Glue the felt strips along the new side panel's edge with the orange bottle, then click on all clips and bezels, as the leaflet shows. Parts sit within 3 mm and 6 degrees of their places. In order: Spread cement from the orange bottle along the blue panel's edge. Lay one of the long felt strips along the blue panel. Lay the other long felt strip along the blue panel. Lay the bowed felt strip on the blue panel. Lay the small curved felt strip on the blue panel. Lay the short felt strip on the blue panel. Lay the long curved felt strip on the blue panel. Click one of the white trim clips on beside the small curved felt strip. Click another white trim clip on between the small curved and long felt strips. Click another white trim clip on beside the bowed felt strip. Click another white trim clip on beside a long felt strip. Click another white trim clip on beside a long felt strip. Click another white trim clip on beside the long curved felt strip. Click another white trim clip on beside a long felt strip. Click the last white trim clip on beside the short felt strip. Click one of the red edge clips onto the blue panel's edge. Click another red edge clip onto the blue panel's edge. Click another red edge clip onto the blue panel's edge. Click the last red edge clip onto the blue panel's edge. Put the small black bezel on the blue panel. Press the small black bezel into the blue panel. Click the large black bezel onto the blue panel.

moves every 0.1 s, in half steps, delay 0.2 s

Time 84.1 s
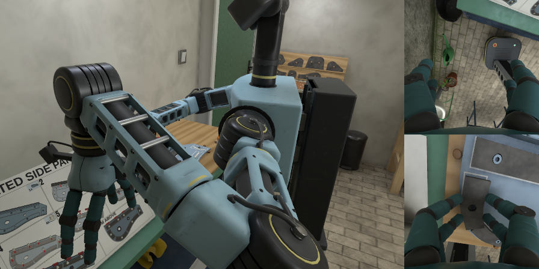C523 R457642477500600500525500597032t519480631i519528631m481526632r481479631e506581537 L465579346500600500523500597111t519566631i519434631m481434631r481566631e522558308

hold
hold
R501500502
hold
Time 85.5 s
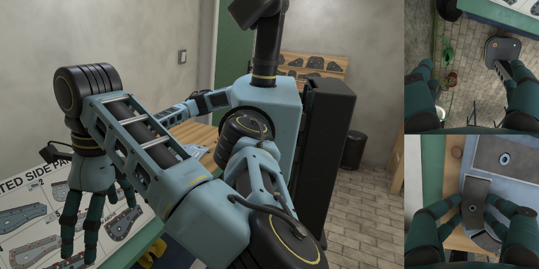C523 R457646477500600500524500597038t519477631i519531631m481529632r481476631e506583536 L465579346500600500523500597111t519566631i519434631m481434631r481566631e522558308

R461454524500540500500i500495500
R433468544500568500500i500495500
R408480557500590500500
R396492564500604500500
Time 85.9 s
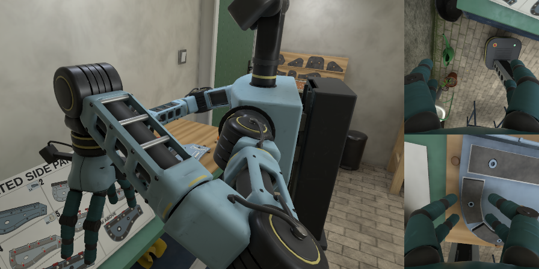C523 R454639479500600500534500594043t519471631i519531631m481530631r481471631e505580537 L465579346500600500523500597111t519566631i519434631m481434631r481566631e522558308

R394500568500608500500
R399508565501606502500
R406512560502598503500
R424516549502580503500
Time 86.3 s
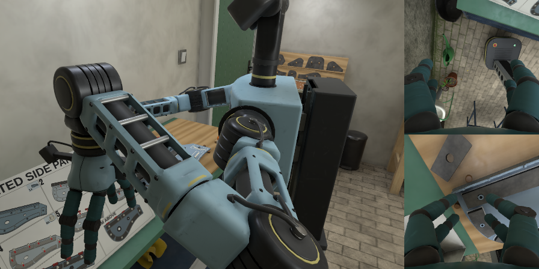C523 R437637489501600499580499560041t519471631i519529631m481529631r481471631e500579532 L465579346500600500523500597111t519566631i519434631m481434631r481566631e522558308

R443516537502560503500
R469512522502534503500
hold
R498502504501504502500
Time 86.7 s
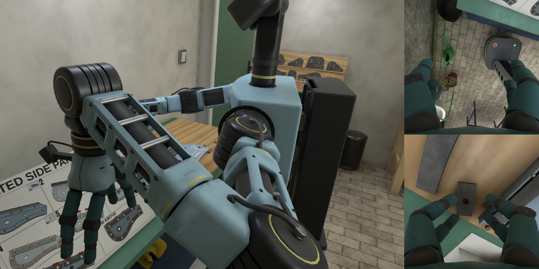C523 R422639498501600499599499512041t519471631i519529631m481529631r481471631e494578524 L465579346500600500523500597111t519566631i519434631m481434631r481566631e522558308

hold
hold
hold
R501512502
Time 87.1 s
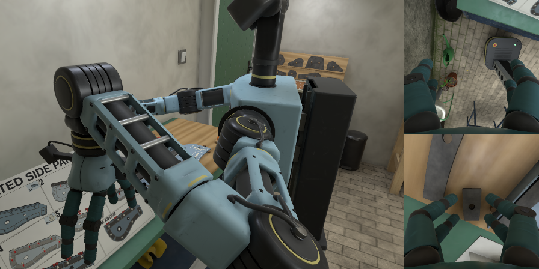C523 R420640499501600499600499505041t519471631i519529631m481529631r481471631e493578522 L465579346500600500523500597111t519566631i519434631m481434631r481566631e522558308

R502528503501502502500
R504540502
R504542502
R503530501500502500500
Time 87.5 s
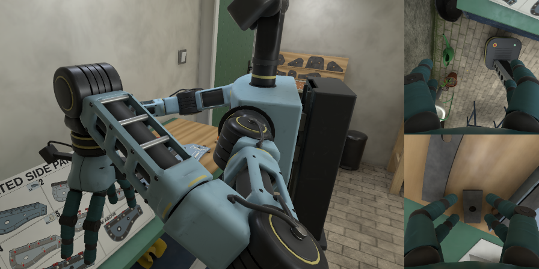C523 R420643499500600500600500505041t519471631i519529631m481529631r481471631e493579521 L465579346500600500523500597111t519566631i519434631m481434631r481566631e522558308

R501516502
R503506501
Rt500505500i500495500m500496500r500505500
hold
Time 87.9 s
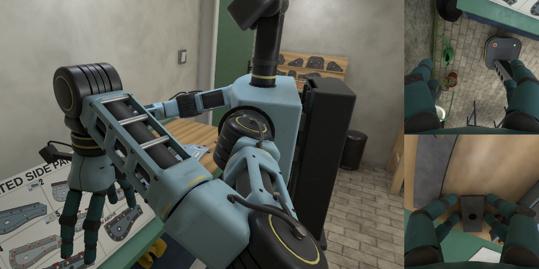C523 R420648499500600500600500504041t519472631i519529631m481529631r481471631e493581520 L465579346500600500523500597111t519566631i519434631m481434631r481566631e522558308

R504504502m500496500
R504504502500500500500t500505500i500495500m500496500r500505500
R504502502t500505500m500496500r500505500
Rt500502500i500495500m500499500
